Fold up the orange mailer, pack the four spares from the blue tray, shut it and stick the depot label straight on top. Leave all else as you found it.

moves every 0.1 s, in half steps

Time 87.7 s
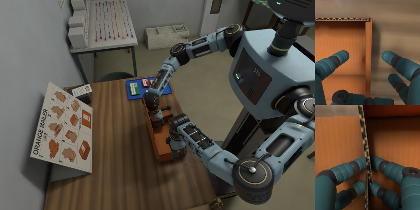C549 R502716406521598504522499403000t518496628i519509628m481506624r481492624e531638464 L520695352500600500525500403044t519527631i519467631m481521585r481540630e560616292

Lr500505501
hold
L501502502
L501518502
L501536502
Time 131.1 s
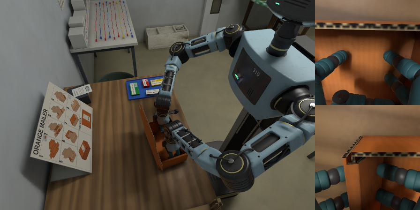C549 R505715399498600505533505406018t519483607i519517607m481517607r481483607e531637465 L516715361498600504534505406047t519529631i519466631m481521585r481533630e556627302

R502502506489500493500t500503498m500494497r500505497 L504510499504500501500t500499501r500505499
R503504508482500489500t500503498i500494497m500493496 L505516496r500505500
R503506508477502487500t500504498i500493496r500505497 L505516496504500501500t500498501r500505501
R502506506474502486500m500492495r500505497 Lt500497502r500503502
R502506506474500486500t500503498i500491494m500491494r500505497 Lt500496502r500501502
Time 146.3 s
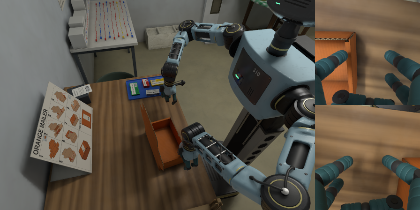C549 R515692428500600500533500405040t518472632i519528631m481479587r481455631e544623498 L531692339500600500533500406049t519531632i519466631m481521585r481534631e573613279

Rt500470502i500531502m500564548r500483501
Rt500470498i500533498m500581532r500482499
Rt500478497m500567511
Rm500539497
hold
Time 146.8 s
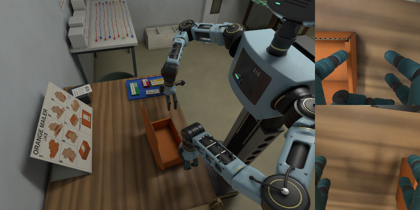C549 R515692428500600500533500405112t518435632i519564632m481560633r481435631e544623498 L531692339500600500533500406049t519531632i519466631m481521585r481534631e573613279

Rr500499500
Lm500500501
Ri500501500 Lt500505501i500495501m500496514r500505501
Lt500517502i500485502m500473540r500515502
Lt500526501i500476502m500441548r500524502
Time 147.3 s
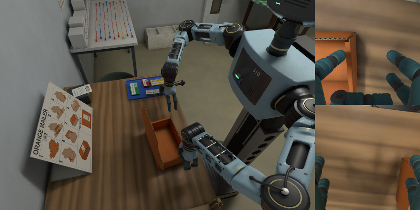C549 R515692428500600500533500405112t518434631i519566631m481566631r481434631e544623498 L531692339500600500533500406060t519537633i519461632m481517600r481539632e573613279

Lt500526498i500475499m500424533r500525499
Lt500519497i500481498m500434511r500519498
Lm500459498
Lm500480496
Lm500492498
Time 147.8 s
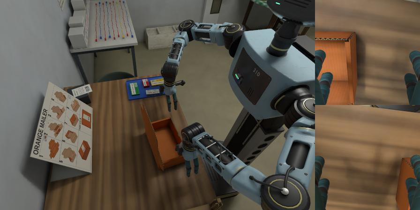C549 R515692428500600500533500405112t518434631i519566631m481566631r481434631e544623498 L531692339500600500533500406112t519565631i519435631m481437632r481565631e573613279

L502498499
R503490501e497486499 L502490499e498490501
R503474501e497470499 L502474499e498474501
R503456501e497454499 L502456499e498458501
R502438499e497446499 L503440501e500446500
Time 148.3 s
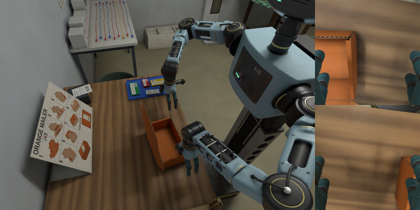C549 R515689428500600500533500405112t518434631i519566631m481566631r481434631e544619498 L531689339500600500533500406112t519566631i519434631m481434631r481566631e573610279

R502436499e497442499 L503436501e500442500
R502436499e497442499 L503436501e500442500
R503442501e497444499 L502442499e500444500
R503446501e499450498 L502446499e500448500
R503448501e499450498 L502450499e498450501
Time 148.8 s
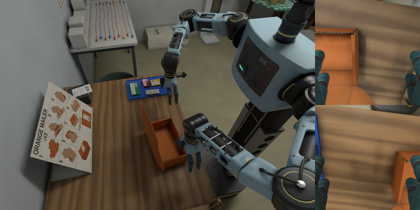C549 R516677428500600500533500405112t518434631i519566631m481566631r481434631e543608499 L531677339500600500533500406112t519566631i519434631m481434631r481566631e573599279

R502456499e499452496 L503456501e499452503
R502472499e499462496 Le496464501
R502486499
L502494499
hold
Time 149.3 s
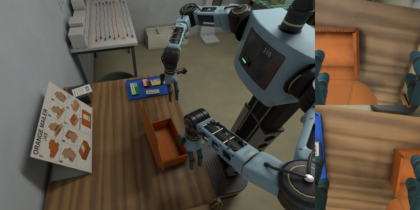C549 R515671428500600500533500405112t518434631i519566631m481566631r481434631e543601498 L531671339500600500533500406112t519566631i519434631m481434631r481566631e573592279

hold
hold
hold
B501497504
B503488516
B507476533
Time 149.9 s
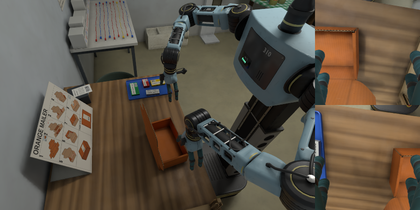C549 R514671428500600500534500406112t518434631i519566631m481566631r481434631e541601499 L532671338500600500535500406112t519566631i519434631m481434631r481566631e574592280

B512464548
B515456559
B516453564
B516455562
B513461553
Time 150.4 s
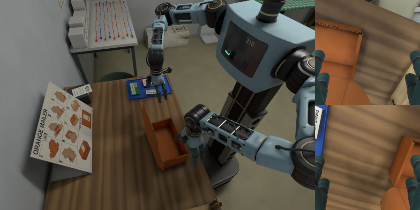C549 R496672426500600500554499416112t518434631i519566631m481566631r481434631e508601500 L532671343500600500554500416112t519566631i519434631m481434631r481566631e587592294

B509470539
B505483522
hold
hold
hold
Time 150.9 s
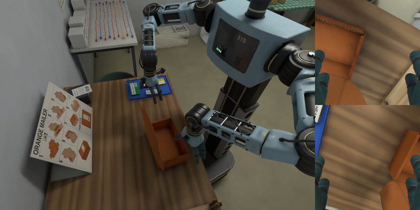C549 R491671424500600500560500420112t518434631i519566631m481566631r481434631e496601498 L533671343500600500560500420112t519566631i519434631m481434631r481566631e592592299

hold
hold
R510522541500514500500t501506500i500494500m500494500r500506500 L505512477500518500500t500495500i500506500m500506500r500494500
R522540577500526500500t501512500i500488500m500488500r500512500 L514524449500536500500t500488500i500512500m500512500r500488500
R531556606500536500500i500488500m500488500r500512500 L523532425500548500500i500511500r500489500
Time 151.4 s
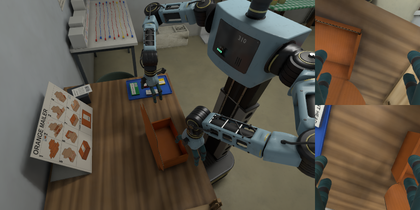C549 R492674428500600500555500417105t519440632i519561631m481560631r481439631e498601502 L533673340500600500554500416104t519560632i519439632m481440632r481560632e593592298

R534562619500538500500t500510500i500489500m500489500r500511500 L524534422500552500500t500490499i500511499m500510499r500489499
R531564625500536500500t500510500i500489500m500489500r500511500 L520526441500538500500t500489499i500511499m500510499r500489499
R527564626500532500500t500501500i500497500m500497500r500503500 Lt500489500i500511500m500511500r500489500
R524566627502528499500t500509500i500484500m500484500r500516500 L504506486498510501500t500488500i500512500m500512500r500488500
R522564628502524499500t500503500i500496500m500496500r500504500 Lt500487500i500512500m500512500r500488500
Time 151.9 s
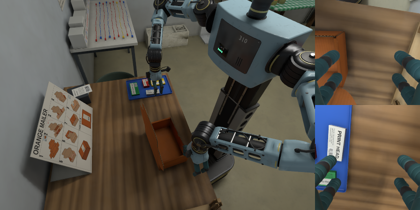C549 R497687452500600499534499406079t519451632i519547632m481547632r481453632e511597519 L537677329500600500533500406070t519542631i519456631m481456631r481544631e599593297

R520564628502520499500t500503499 Lt500488500i500512500m500512500r500488500
R520564628501516502500t500503500i500495500m500496500r500505500 Lt500488500i500512500m500512500r500488500
R518562629501512502500t500501500i500502500m500502500r500498500 Lt500495500i500511500m500512500r500489500
R516562630 Lt500495500i500505500m500505500r500495500
R512562631 Lt500499500r500499500
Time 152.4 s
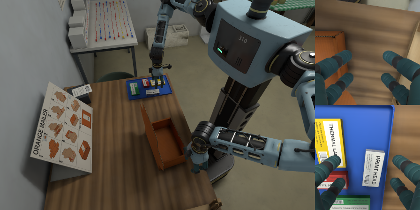C549 R500700477500600500524500403071t519456632i519543632m481543632r481457632e520590527 L537677329500600500532500405040t519528631i519472631m481472631r481528631e599593297

R508558624 Lt500494499i500507498m500507498r500493498
R505542591 Lt500499500i500501500m500501500r500499500
R503522554 Lt500495499i500508498m500509498r500491498
Lt500501501i500499501m500500501r500501501
hold
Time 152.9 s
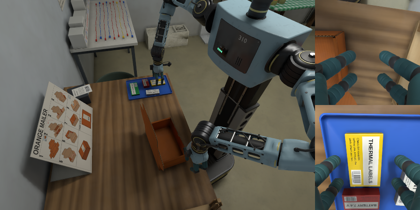C549 R501708493500600500524500403072t519456632i519545632m481544632r481456632e522588528 L536677329500600500532500405030t519523631i519477630m481478630r481522630e599593297

Lm500497501r500503501
Lt500501500i500499500
R502502499
R499516503
R497530505
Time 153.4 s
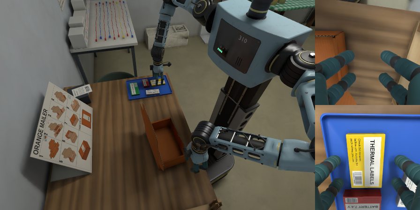C549 R500709494500600500523500403072t519456632i519545632m481544632r481456632e522588528 L536677329500600500532500405034t519525631i519475631m481475631r481525631e599593297

R497540505
R499540504
R501530502
hold
hold
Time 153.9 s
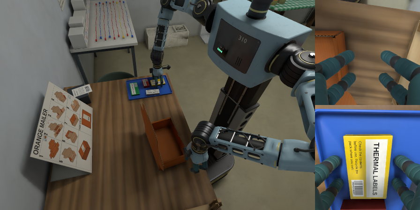C549 R500715494500600500523500403072t519456632i519545632m481544632r481456632e519593526 L536677329500600500532500405034t519525631i519475631m481475631r481525631e599593297

hold
hold
Rt500504500i500496500m500496500r500504500
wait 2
Rt500504500i500496500m500496500r500504500
Rt500504500i500496500m500496500r500504500
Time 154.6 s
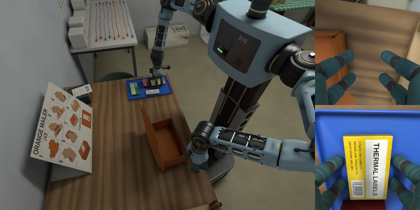C549 R500715494500600500523500403064t519460632i519541632m481540632r481459632e519593526 L536677329500600500532500405034t519525631i519475631m481475631r481525631e599593297

Rt500504500i500496500m500496500r500504500
Rt500504499i500496499m500496499r500505499
Rt500505499i500496499m500496499
Rt500505500i500495500m500495500r500505500
Rt500502500i500496500m500496500
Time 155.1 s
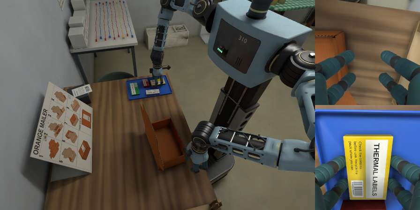C549 R500715494500600500523500403055t519465631i519536631m481536631r481465631e519593526 L536677329500600500532500405034t519525631i519475631m481475631r481525631e599593297

Rt500508499i500487498m500487498r500513498
Rt500514497i500477495m500478495r500521495
R502496499t500516496i500475494m500475494r500524494
R502476499
R503452495t500515497
R501432470
R500426439
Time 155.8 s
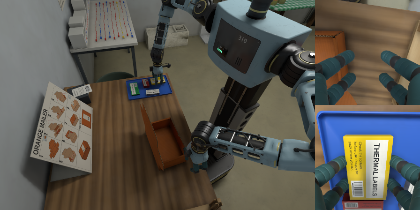C549 R500710493500600500523500403052t519467630i519535631m481535631r481466631e521590527 L536677329500600500532500405034t519525631i519475631m481475631r481525631e599593297

R499432403
R497444379
R495454360500498500500
R493460355
R492464351500496500500e438554447
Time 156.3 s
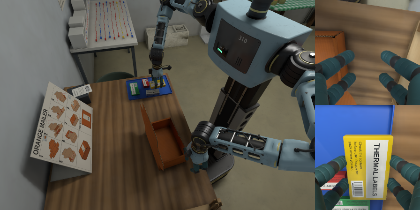C549 R499699471500600501524501403052t519467630i519535631m481535631r481466631e517593525 L536677329500600500532500405034t519525631i519475631m481475631r481525631e599593297

R492468351e432556434
R494470350498496501500e429556420
R494474350498496501500
R496478349498496501500
R500480348498494501500
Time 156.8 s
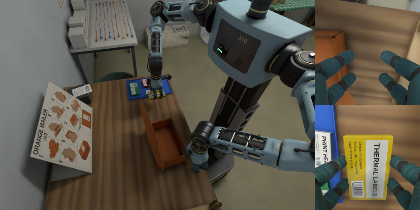C549 R498694444500600500526500403052t519467630i519535631m481535631r481466631e504604509 L536677329500600500532500405034t519525631i519475631m481475631r481525631e599593297

R504484349
R510488349498494501500
R517492349e463542365
R523496349500496500500
R530498351498496501500
